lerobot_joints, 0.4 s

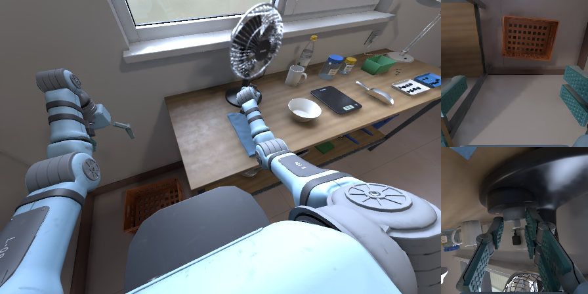R joints 46 12 61 -27 -58 50, 652 -430 63, 66 -57 -49, 71 69 16, 30. L joints 70 0 45 0 -115 0, 552 213 82, 0 0 -100, 0 100 0, 120. Torso joints 220. Camera 87 -27 512, 55 -22 -80, -37 -93 0
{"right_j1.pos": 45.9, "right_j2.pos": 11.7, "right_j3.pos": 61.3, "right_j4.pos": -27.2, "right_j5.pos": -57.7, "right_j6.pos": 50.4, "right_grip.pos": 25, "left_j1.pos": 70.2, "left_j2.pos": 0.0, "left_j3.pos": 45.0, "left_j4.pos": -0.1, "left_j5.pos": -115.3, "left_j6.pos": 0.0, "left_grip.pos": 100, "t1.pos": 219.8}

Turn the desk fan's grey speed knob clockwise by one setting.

{"right_j1.pos": 48.1, "right_j2.pos": 10.2, "right_j3.pos": 57.6, "right_j4.pos": -31.1, "right_j5.pos": -58.4, "right_j6.pos": 53.8, "right_grip.pos": 0, "left_j1.pos": 70.6, "left_j2.pos": 0.1, "left_j3.pos": 44.0, "left_j4.pos": 0.0, "left_j5.pos": -114.7, "left_j6.pos": 0.0, "left_grip.pos": 100, "t1.pos": 219.7}
